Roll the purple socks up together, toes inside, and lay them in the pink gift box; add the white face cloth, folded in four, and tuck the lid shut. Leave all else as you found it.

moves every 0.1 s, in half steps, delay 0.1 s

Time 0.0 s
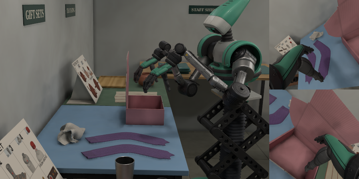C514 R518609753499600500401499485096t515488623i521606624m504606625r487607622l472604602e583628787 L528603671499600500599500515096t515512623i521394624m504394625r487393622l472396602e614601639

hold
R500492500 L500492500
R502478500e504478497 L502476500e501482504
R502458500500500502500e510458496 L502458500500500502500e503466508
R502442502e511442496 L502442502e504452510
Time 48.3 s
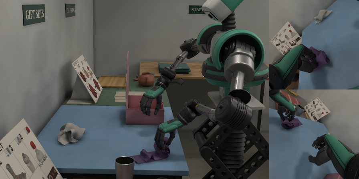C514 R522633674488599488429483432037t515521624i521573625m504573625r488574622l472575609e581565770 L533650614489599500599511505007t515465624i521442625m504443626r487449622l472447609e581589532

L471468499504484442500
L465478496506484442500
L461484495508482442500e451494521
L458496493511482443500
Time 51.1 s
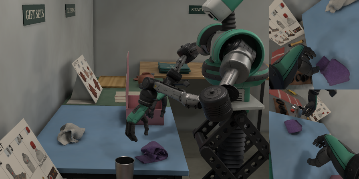C514 R528633663488599489425484436064t515508624i521586626m504587625r488587622l472590609e576574765 L507634601525597508594474521037t515479624i521427625m504427625r487426622l473425609e569581533

R526504404502518500500t500487499i500512499m500513500r500513499e434586410 L509470448498546535500
R509508401502520500500i500507499e439584393 L509474437502550532500
R497510401502522500500r500505500l500503498e445576382 L512476427505552528500
R483512399502522498500e450564375 L512482419506554523500
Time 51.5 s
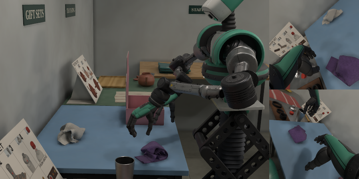C514 R534634644487599491417484446096t515489623i521604625m504605625r488604621l472602603e563590748 L508628591501600501600499491037t515479624i521427625m504427625r487426622l473425609e584564521

R473514403502522498500e458552377 L510484415507552519500
R473510427502516500500 L505486432506538513500
R482506454500510500500 L498490456506524509500
R489504473500506500500 L500494474503516506500
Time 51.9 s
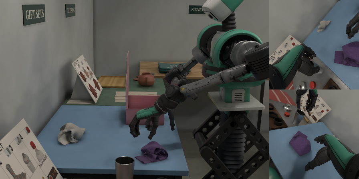C514 R530636626487599494410486459096t515489623i521605624m504605625r487606621l473601604e555601725 L510625576488599507590513458037t515479624i521427625m504427625r487426622l473425609e598542518

R492502477500506500500 L502496477503514504500
R492502475500506500500 L502496477503514504500e499470504
R489504473500506500500 L499496472501514504500
R489504473500506500500 L499496472501514506500
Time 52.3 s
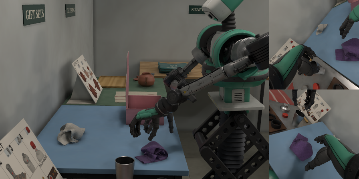C514 R528637621488599495408487463096t515489623i521605624m504605625r487606621l473601604e554602718 L510624572486599510584517449037t515479624i521427625m504427625r487426622l473425609e598535519

R492504477500506500500 L500496478501512506500
R496500487 L501494492503508504500
hold
hold
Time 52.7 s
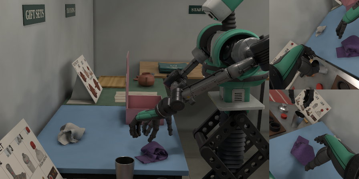C514 R526638616488599495407487467096t515489623i521605624m504605625r487606621l473601604e554603713 L510623567483598512579521443037t515479624i521427625m504427625r487426622l473425609e602536519

hold
R497520482503496491500 L500500500
R496540464507492483500
R495552458507492481500
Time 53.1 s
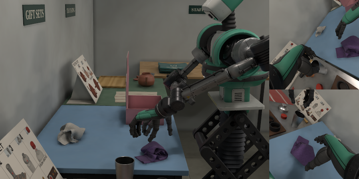C514 R526639615489599496407488466096t515489623i521605624m504605625r487606621l473601604e554603712 L510623568484598512579520442037t515479624i521427625m504427625r487426622l473425609e602537519

R497550468505494485500e496502466
R497550482503496491500e499504480 Le496494501
R499548492501498496500
R502550498
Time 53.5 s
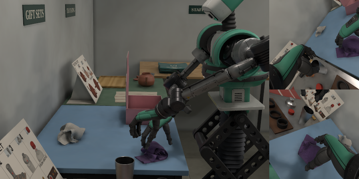C514 R526649609500600500408500461096t515489623i521605624m504605625r487606621l473601604e554604705 L510623567484598513579521442037t515479624i521427625m504427625r487426622l473425609e602536519

R502546500
R502532500
hold
hold
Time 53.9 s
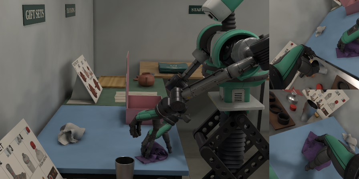C514 R526658608501600500408501461096t515489623i521605624m504605625r487606621l473601604e556606704 L510623567484598512579521442037t515479624i521427625m504427625r487426622l473425609e601536519

Rt500506501i500494501m500497500r500497500l499497502
Rt500511501i500489501m500491500r500491500l500492504
Rt500514500i500486500m500487500r500488500l500489504
Rt500512500i500488500m500487500r500488500l500490503
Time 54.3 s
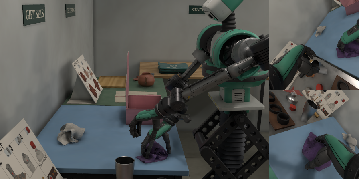C514 R526658608500600500408500461091t515495624i521599625m504603625r488602621l472597606e556606704 L510623567484598512579520442037t515479624i521427625m504427625r487426622l473425609e601536519

Rt500511500i500488500m500487501r500488500l500490501
Rt500513500i500487500m500487500r500488500l500488500
Rt500513500i500488500m500488500r500488500l500487500
Rt500511500i500488500m500488500r500488500l500487500
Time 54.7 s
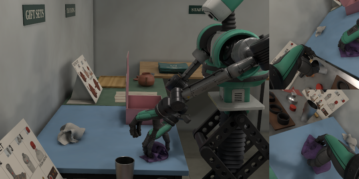C514 R526658608500600500408500461060t515510624i521583625m504586625r488586621l473582609e556606704 L510623567484598512579521442037t515479624i521427625m504427625r487426622l473425609e601536519

Rt500509500i500488500m500488500r500488500l500494500
Rt500509500i500493500m500489500r500489500l500496500
Rt500504500i500495500m500496500r500495500l500498500
Rt500504500i500497500m500496500r500496500
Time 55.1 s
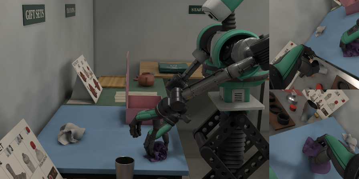C514 R526658608500600500408500461034t515522625i521570625m504572625r488571622l472571609e556606704 L510623567484598512579521442037t515479624i521427625m504427625r487426622l473425609e601536519

Rt500502499i500499500m500499500r500495500l500496500
Rt500507498i500496499m500498500r500494500
Rt501511498i500494499m500497500l500496500
Rt501511498i500494499
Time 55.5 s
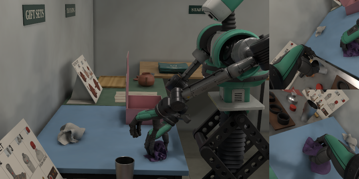C514 R526658608501600500408500461029t515525624i521568625m504569625r487566622l472567609e556606704 L510623567484598512579521442037t515479624i521427625m504427625r487426622l473425609e601536519

Ri500495499m500497499
Rt500508498i500495499m500497499r500497500l500498500
hold
Rt500505499m500498500
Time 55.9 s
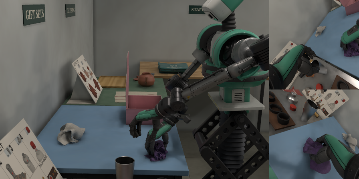C514 R526658608501600500408501461019t516531623i521564625m504566624r487563622l472564609e556606704 L510623567484598512579521442037t515479624i521427625m504427625r487426622l473425609e601536519

Rt500503500i500497500l501499500
Rt500501500i500498500r500498500
Rt500501500m500499500l500498500
Rt500501500r500498500l500498500
Rt500501500i500499500
Rt500501500
hold
Rt500501500
hold
Rr500499499
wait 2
Rr500499500
R500492502
R500460500
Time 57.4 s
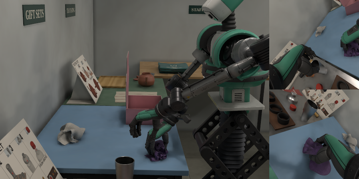C514 R526658608501600500408501461022t515527625i521564625m504565625r487560622l472562609e556606704 L510623567484598512579521442037t515479624i521427625m504427625r487426622l473425609e601536519

R498428502e481482505
R496414513
R495422531
R493436556500502500500
